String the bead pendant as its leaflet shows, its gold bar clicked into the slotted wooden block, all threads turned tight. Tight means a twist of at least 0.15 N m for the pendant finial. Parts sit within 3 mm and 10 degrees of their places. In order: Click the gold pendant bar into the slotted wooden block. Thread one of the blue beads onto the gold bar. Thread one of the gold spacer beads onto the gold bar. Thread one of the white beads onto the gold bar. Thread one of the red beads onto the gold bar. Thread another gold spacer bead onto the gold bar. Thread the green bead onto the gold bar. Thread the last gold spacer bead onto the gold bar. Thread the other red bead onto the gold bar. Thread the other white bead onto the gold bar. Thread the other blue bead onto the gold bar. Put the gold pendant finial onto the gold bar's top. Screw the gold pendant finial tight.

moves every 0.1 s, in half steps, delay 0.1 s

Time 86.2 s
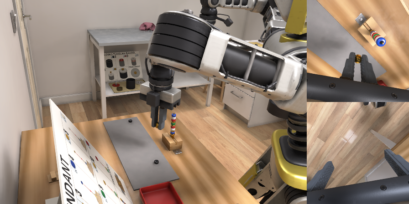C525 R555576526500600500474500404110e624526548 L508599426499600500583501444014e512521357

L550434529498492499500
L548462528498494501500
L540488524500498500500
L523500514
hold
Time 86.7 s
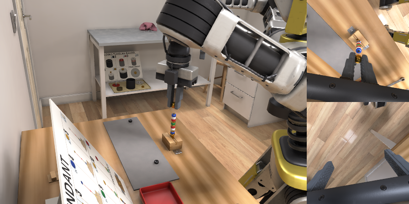C525 R555576526500600500474500404110e624526548 L519590432499600499585500448014e514514363

hold
hold
L499512498
L499524498
L499524498
L498518501
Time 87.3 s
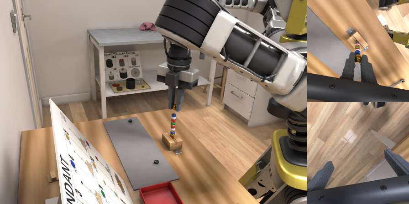C525 R555576526500600500474500404110e624526548 L519594431499600499585500448014e513516364

L498514501
L500510500
L500506500
hold
hold
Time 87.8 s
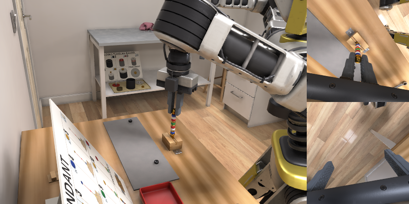C525 R555576526500600500474500404110e624526548 L519595431499600499585500448014e513517364

L499504498500548500500e497506497
L499504498500594500500
L499504498499614498500
L500504500499618498500e492520494
L499504498499618498500
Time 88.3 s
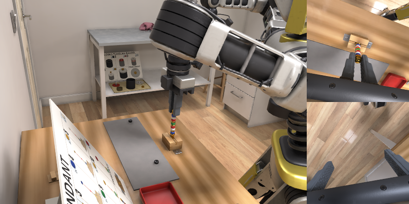C525 R555576526500600500474500404110e624526548 L519595432499600500526500403014e511520363

L499504498498618499500
L499504498498618499500
L499504498498618499500e493518498
L499504498498618499500
L499504498498618501500
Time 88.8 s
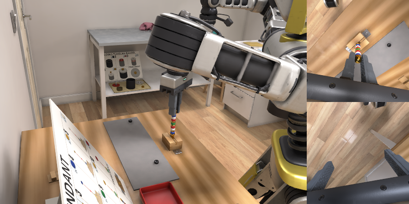C525 R555576526500600500474500404110e624526548 L519596432499600500427499431014e509526362

L499504498498616501500e495518497
L499504498498616499500
L499504498498618499500e497512497
L499504498498618499500
L499504498498618499500
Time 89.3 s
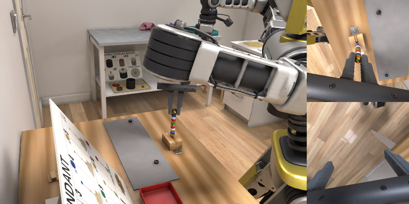C525 R555576526500600500474500404110e624526548 L519596432499600499405499531014e508530361

L499504498499618498500e497514497
L499504498499618498500
L499504498498618499500
L499504498498616499500e497512497
L499504498500616500500
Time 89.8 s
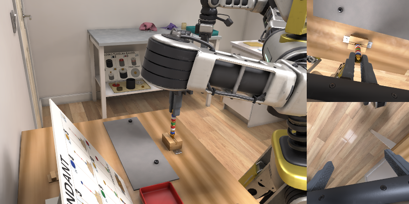C525 R555576526500600500474500404110e624526548 L519596432499600499482500598014e507533361

L499504498500618500500
L498504499498618499500e498510499
L498504499498618499500
L499504498498618501500
L499504498498618501500
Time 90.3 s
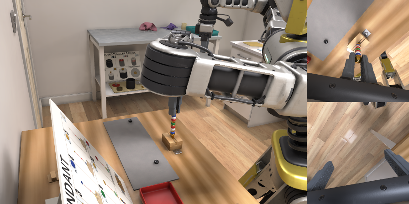C525 R555576526500600500474500404110e624526548 L519596431499600500578501563014e507537361

L498504499498612499500e498508501
L498504499498584499500
L500504500500550500500
L500504500500524500500
hold
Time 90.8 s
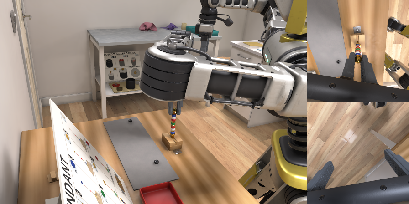C525 R555576526500600500474500404110e624526548 L519596431499600500600501504014e507538361

hold
L500500500
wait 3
L500500500500500500510
hold
L500500500500496500500
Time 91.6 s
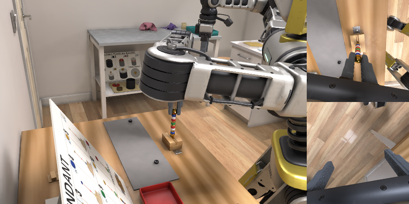C525 R555576526500600500474500404110e624526548 L519596432499600500600501503024e507538361

L500502500500462500500
L499502498500416500500
L499502498500390500500e502490499
L500500500501384502500
L500498500501384502500
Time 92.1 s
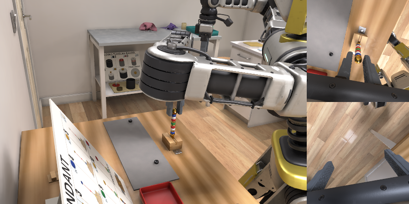C525 R555576526500600500474500404110e624526548 L519596431499600499579501561024e507537361

L500498500501384502500e502486499
L498500501500382500500
L500500500500384500500
L500498500501384502500e502486499
L500498500501384502500
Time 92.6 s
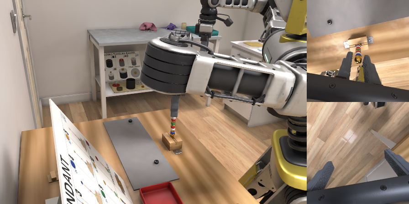C525 R555576526500600500474500404110e624526548 L519596431499600499474501596024e507534361

L500500500502384501500e504484501
L500502500502382501500
L500500500500382500500
L500500500500384500500e503486503
L500500500501384502500
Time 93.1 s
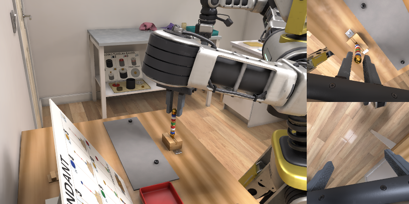C525 R555576526500600500474500404110e624526548 L519596431499600499403499522024e508530361

L500500500501384502500
L500500500502384499500e504482501
L500500500502382499500
L500500500500382500500
L500500500501384502500e505482505
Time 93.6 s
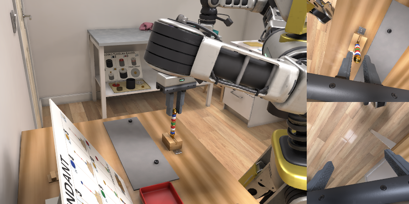C525 R555576526500600500474500404110e624526548 L519596431500600499427499432024e509526362

L500500500501384502500
L502500499501384502500
L500500500500384500500e507480504
L500500500502384499500
L500498500502384501500
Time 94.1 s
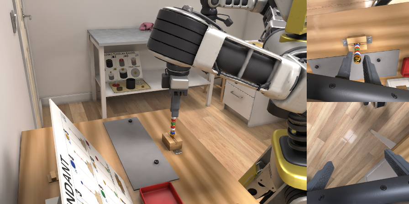C525 R555576526500600500474500404110e624526548 L519596431499600499525499403024e511521363

L500500500501386502500e509476508
L500500500500410500500
L500500500500444500476
L500500500500474500500
hold
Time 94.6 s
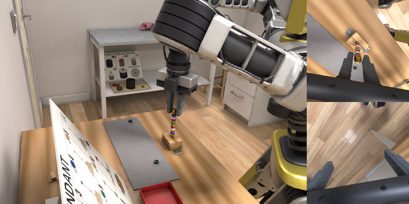C525 R555576526500600500474500404110e624526548 L519596431500600499586500448014e512517364

hold
L500500500500504500500
L500500500500540500500
L500500500500586500500e495514495
L500500500500610500500
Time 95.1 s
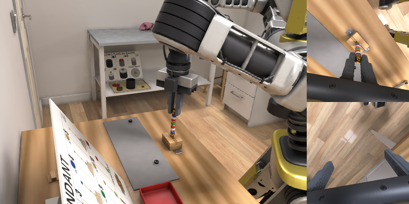C525 R555576526500600500474500404110e624526548 L519596431499600499574500433014e512519363

L500500500499616498500
L500500500498618499500e493520496
L500500500498618499500
L501500498498618499500
L499500498499618498500e495516495
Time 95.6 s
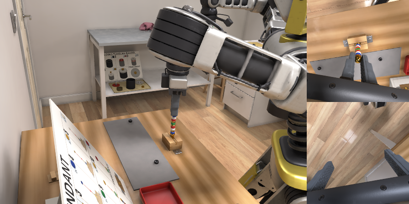C525 R555576526500600500474500404110e624526548 L519596432499600499477499403014e510525362

L501500498498618499500
L501500498498618499500
L499500498498620499500e495516497
L499500498498618499500
L499500498498618501500
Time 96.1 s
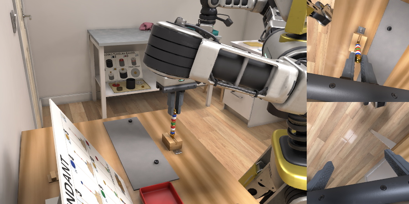C525 R555576526500600500474500404110e624526548 L519596432499600499403499477014e508529362

L499500498499618498500e497514497
L499500498499618498500
L499500498498618501500e498510501
L499500496498618501500
L499500498498618499500e498510499
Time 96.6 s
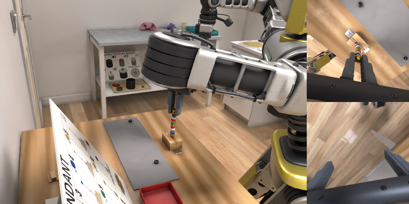C525 R555576526500600500474500404110e624526548 L519596432499600500434500575014e508533361

L498500499498618499500
L498500499498618501500e498508501
L498500499500618500500
L498500499498618501500
L498500499498618501500e499508502
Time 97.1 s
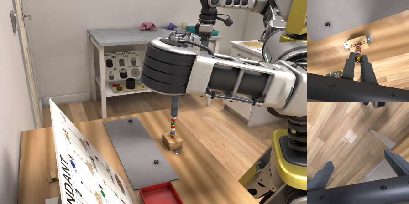C525 R555576526500600500474500404110e624526548 L519596431499600500536500593014e507536361

L498500499498620499500
L498500501498618499500
L498500501500616500500e499504498
L498500501500590500500
L500500500500556500500
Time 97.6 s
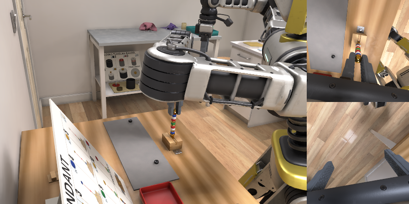C525 R555576526500600500474500404110e624526548 L519596431499600499599501513014e507538361

L500500500500526500500
hold
L500500500500502500500
hold
hold
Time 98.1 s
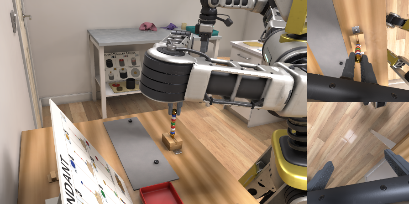C525 R555576526500600500474500404110e624526548 L519596431499600499600501495014e507539361

L500500500500500500510
hold
L500500500500496500500
L500500500500460500500
L500500500500414500500
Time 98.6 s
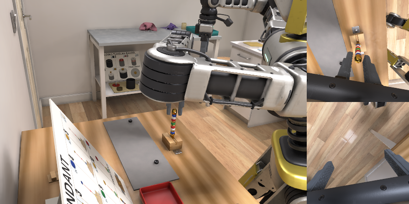C525 R555576526500600500474500404110e624526548 L519596431499600499600501507024e507539361

L500500500500390500500e502486499
L500500500501384502500
L500500500501382502500
L500500500502380501500
L500500500502380499500e502488501
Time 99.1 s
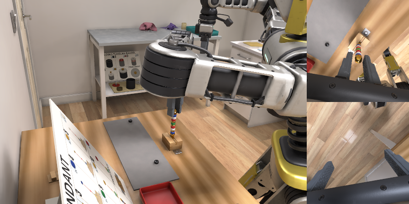C525 R555576526500600500474500404110e624526548 L519596431499600499543501590024e507536361

L500500500500382500500
L500500500500382500500
L500500500501382502500e502486501
L500500500501382502500
L500500500500382500500
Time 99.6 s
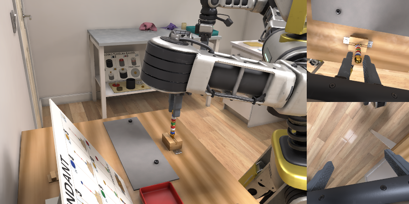C525 R555576526500600500474500404110e624526548 L519596431499600499448500586024e508533361

L500500500500382500500e504482499
L500500500501382502500
L500500500501382502500
L500500500500382500500
L500500500502382499500e504484501
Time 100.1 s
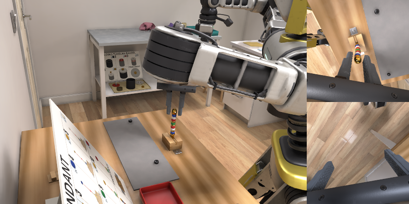C525 R555576526500600500474500404110e624526548 L519596431499600499400499494024e508529361

L500500500501382502500
L500500500501382502500
L500500500501382502500e505482503
L500500500502382499500
L500500500502382499500e507480504
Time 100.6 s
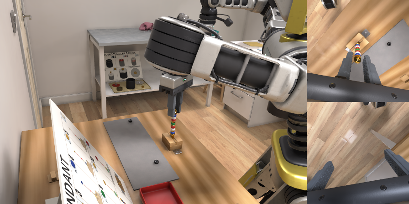C525 R555576526500600500474500404110e624526548 L519596431499600499459499409024e510525362

L500500500501380502500
L500500500501382502500
L500500500500382500500e507478504
L500500500502384499500
L500498500501410502500
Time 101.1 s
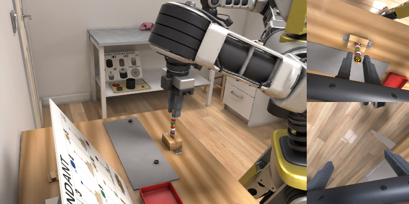C525 R555576526500600500474500404110e624526548 L519596431500600499563500422024e512519363

L500500500501444502476
L500500500500474500500
hold
hold
L500500500500504500500
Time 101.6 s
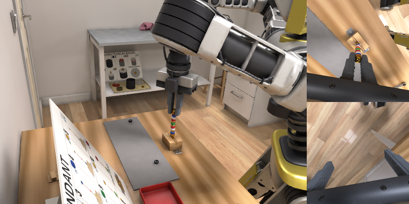C525 R555576526500600500474500404110e624526548 L519596431499600499586500450014e512518364

L500500500500538500500
L500500500499584498500e495514497
L500500500499612498500
L500500500499618498500
L500500500498618499500e493518496
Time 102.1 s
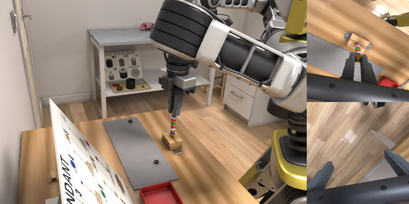C525 R555576526500600500474500404110e624526548 L519596431499600500540500408014e511522362

L502500499498618499500
L501500498498618499500
L501500498499618498500e495516497
L501500498498618499500
L501500498498618499500
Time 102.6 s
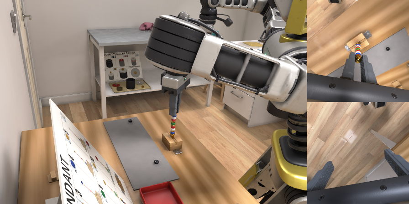C525 R555576526500600500474500404110e624526548 L519596432499600500429499429014e509526362

L499500498498618499500e496516499
L499500498498618499500
L499500498498618499500
L499500496498618501500e498512499
L499500496498618501500
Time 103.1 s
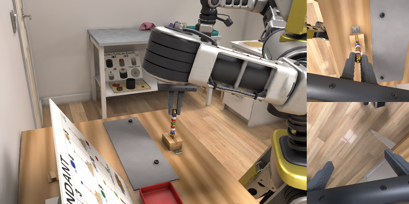C525 R555576526500600500474500404110e624526548 L519596432499600500402500519014e508531361

L499500496498618499500
L499500496498618499500e498510499
L498500499498618501500
L498500499498620501500
L498500499498618499500e498508501
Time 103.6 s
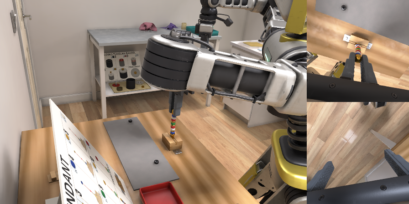C525 R555576526500600500474500404110e624526548 L519596432499600500472500596014e507535361

L498500499498618499500
L498502499500618500500
L498502499500618500500e499508498
L498500499498618501500
L498502501498618499500
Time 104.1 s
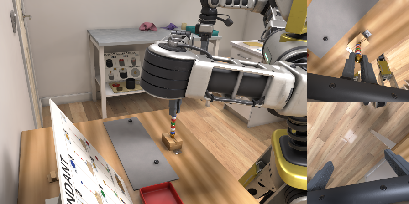C525 R555576526500600500474500404110e624526548 L519596431499600500572501569014e507537361

L498502501498616499500e498508501
L498502501500590500500
L500502500500556500500
L500502500500528500500
hold
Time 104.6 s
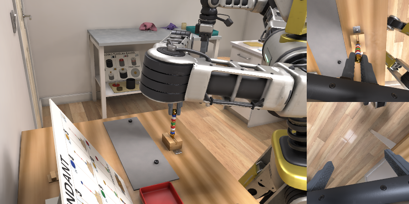C525 R555576526500600500474500404110e624526548 L519596431499600499600501497014e507539361

hold
L500500500500498500510
hold
L500500500500496500500
L500500500500462500500
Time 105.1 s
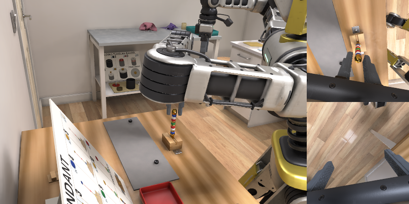C525 R555576526500600500474500404110e624526548 L519596431499600499600501496024e507539361

L500500500500416500500
L500500500501388502500e502484499
L501500502501382502500
L501500502501382502500
L500500500502382499500
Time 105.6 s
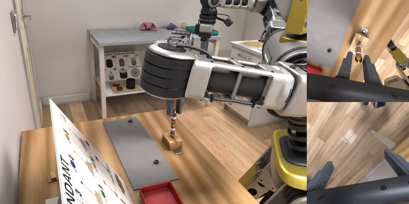C525 R555576526500600500474500404110e624526548 L519596431499600499570501572024e507537361

L500500500502382501500e502488501
L500500500501382502500
L500500500500382500500e502484501
L500500500500382500500
L500500500501382502500
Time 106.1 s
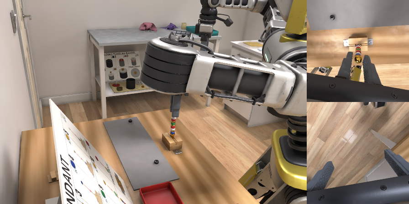C525 R555576526500600500474500404110e624526548 L519596431499600499469500595024e507533361

L500500500501382502500e502488501
L500500500502380499500
L500500500502380499500e504484501
L499500498500382500500
L500500500501382502500
